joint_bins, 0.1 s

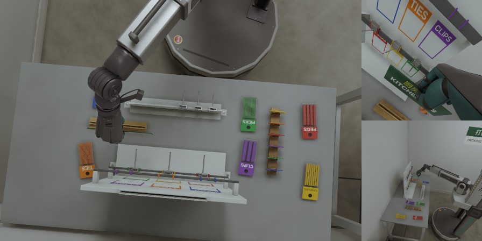R joints 18 89 150 23 -60 -41, 749 -151 960, -1 -1 -100, 96 28 -1, 0, tips 15 40 121, 23 53 121, 6 53 122, -8 29 66, -16 31 57. Torso joints 668. Base. Camera 757 50 2066, -9 -3 -99, -34 94 0

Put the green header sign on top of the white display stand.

125 135 129 126 123 134 0 128 128 128 128 128 128 128 128 128 128 128 128 128 128 128 128 128 128 128
